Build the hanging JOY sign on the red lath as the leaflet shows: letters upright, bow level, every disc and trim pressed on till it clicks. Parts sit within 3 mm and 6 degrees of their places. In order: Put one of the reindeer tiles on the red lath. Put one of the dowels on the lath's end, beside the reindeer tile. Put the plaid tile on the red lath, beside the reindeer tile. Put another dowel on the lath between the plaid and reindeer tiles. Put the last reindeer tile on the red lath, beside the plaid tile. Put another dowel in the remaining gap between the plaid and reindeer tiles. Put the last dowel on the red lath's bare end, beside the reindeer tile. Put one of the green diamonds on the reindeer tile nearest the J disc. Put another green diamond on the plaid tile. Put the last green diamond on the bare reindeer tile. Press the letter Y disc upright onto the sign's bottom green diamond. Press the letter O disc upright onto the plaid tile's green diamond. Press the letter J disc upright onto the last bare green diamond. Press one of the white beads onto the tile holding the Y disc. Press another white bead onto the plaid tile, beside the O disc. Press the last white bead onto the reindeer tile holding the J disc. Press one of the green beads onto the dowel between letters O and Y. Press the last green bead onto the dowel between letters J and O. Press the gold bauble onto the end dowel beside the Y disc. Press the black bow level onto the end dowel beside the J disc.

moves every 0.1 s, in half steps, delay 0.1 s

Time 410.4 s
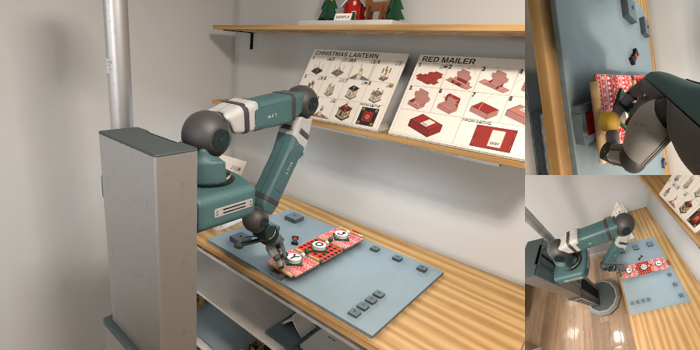C518 R523665525541590486522505597006t512532606i518561607m506545563e527536533

R496498495t501497500i500502500
R497500498498498499500t500495500i499503500
R498502499t501492500i499507499m500499503
R499502502t503492501i499508500m500499506
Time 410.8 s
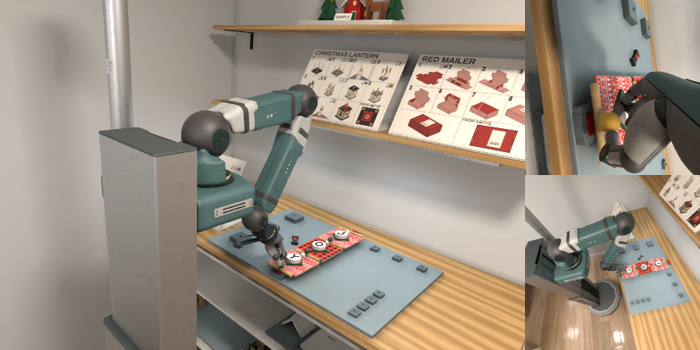C518 R522665525541590486521506598011t512528606i518564607m506545563e526536533

R499502502500498500500t504496500i499506500m500500506
Rt504500500i500501500m500500506
Ri500499500m500500505
Rm500499504
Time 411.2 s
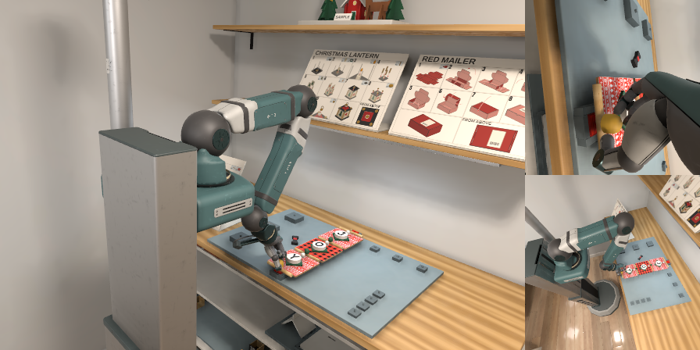C518 R522665525542590486521506598019t516523606i517571607m506544571e526536533

hold
Rm500500501
hold
hold
R501500498500500500500
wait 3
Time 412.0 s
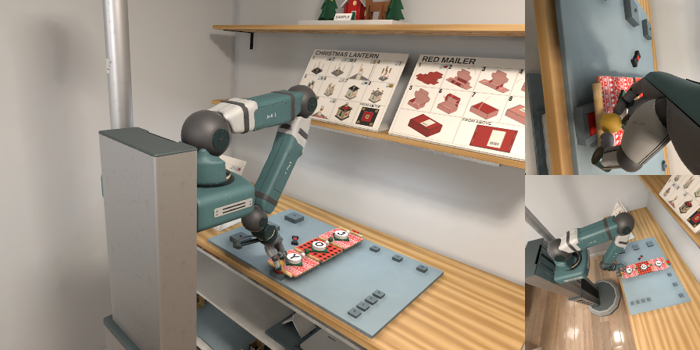C518 R522665525542590486521506598018t517524606i517570607m506544574e526536533

Rt501505500i501495500
R503500500
hold
Ri500495500
Rt499497500
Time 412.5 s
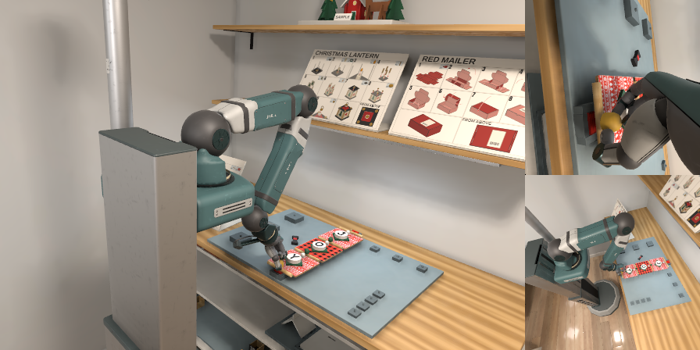C518 R523665525542590485521506598011t518528607i518564608m506544574e526536533

Rt500498500i499500500
Rt500503498i501497498m500500499
Rt501509497i502492496m500500497
Rt501512495i502489494
Ri502490495m500500497
Rt501512496i502488495m500500497
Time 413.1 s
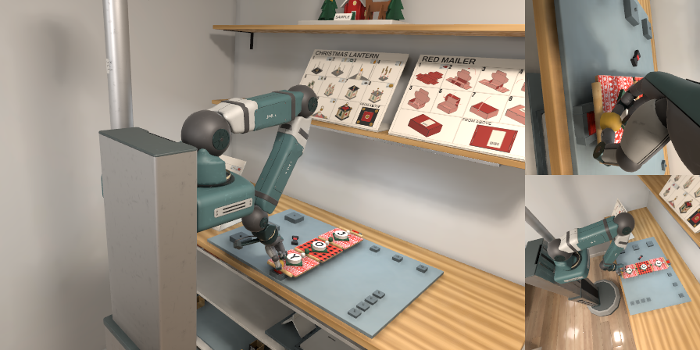C518 R523666525542590485521506598009t518529605i518562607m506544571e526536533

R500496500m500500497
R500494500t501510496i502489495m500500497
R500494500500500500500t501509496m500500497
Ri501490495m500500497
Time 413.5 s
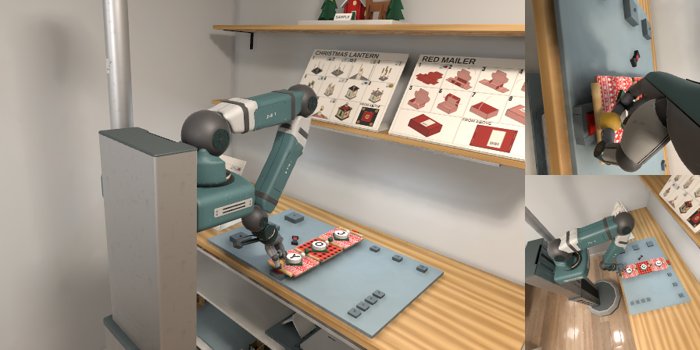C518 R522665525542590486521506598008t518530606i519563608m506544568e526535533

Rm500500497
Rm500500497
hold
Rt500507497i501492496m500501499
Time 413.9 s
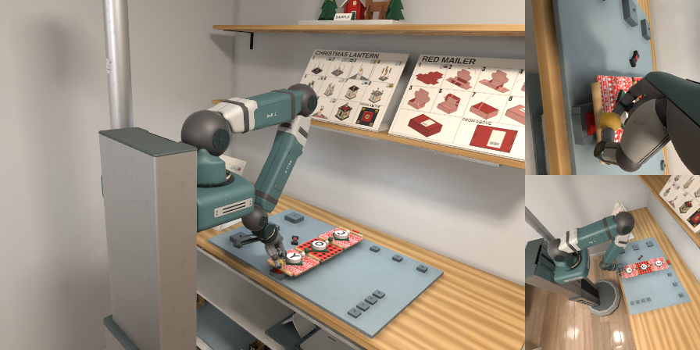C518 R522665525542590486521506598008t518530606i518563608m506544563e526535533

R500500500t500502499i500497499m500500501
R500502500t500499500i500501500
Rt500497500i500503500
Rt500496500i500503499
hold
